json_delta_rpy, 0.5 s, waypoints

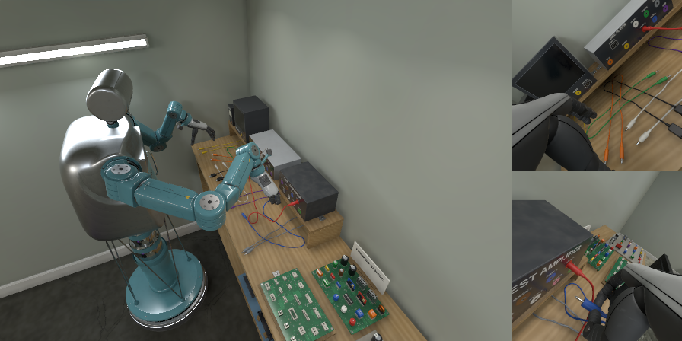R 554 -328 989, 20 10 -98, 8 -99 -8, 0, tips 18 36 106, 19 56 108, 7 45 62. L 415 240 986, 0 0 -100, -100 0 0, 96, tips 15 12 123, 21 -106 124, 4 -106 125. Base. Camera 219 -1002 1743, 29 73 -62, 92 -40 -4

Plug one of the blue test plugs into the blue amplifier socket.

{"right": {"position": {"x": 32.2, "y": -1.7, "z": -13.8}, "rotation": {"roll": 0.0, "pitch": 0.0, "yaw": -4.5}, "thumb": {"thumb_x": 2.0, "thumb_y": 13.0, "thumb_z": -7.0}, "index": {"index_x": 2.8, "index_y": -13.0, "index_z": -8.0}, "middle": {"middle_x": 0.0, "middle_y": 0.4, "middle_z": -0.5}}, "left": {"position": {"x": -0.1, "y": 0.0, "z": 0.0}}, "base": {"forward": 0.1, "left": 0.0, "turn_left": 0.0}}
